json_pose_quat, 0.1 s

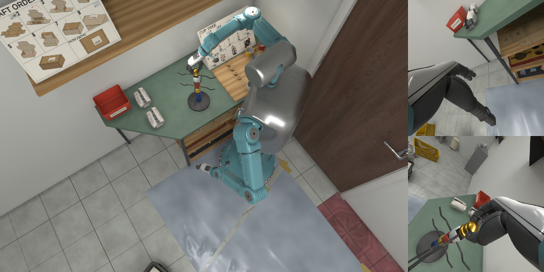R 473 -69 1166, 0 -1 -100, 73 69 -1, 24, tips 16 27 124, 25 67 125, 6 66 125. L 189 360 801, 0 0 -100, -100 0 0, 96, tips 15 12 123, 21 -106 124, 4 -106 125. Base. Camera -52 740 2586, 19 -31 -93, -89 -46 -3
{"right": {"position": [0.473, -0.069, 1.166], "rotation": [0.002, 0.396, 0.918, -0.006], "gripper": 0.024, "thumb": [0.016, 0.027, 0.124], "index": [0.025, 0.067, 0.125], "middle": [0.006, 0.066, 0.125]}, "left": {"position": [0.189, 0.360, 0.801], "rotation": [0.000, 0.707, -0.707, -0.001], "gripper": 0.096, "thumb": [0.015, 0.012, 0.123], "index": [0.021, -0.106, 0.124], "middle": [0.004, -0.106, 0.125]}, "base": [0.000, 0.000, 0.000]}

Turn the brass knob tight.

{"right": {"position": [0.475, -0.069, 1.167], "rotation": [0.003, 0.606, 0.795, -0.001], "gripper": 0.009, "thumb": [0.017, 0.042, 0.120], "index": [0.023, 0.058, 0.123], "middle": [0.006, 0.059, 0.122]}, "left": {"position": [0.189, 0.360, 0.800]}}
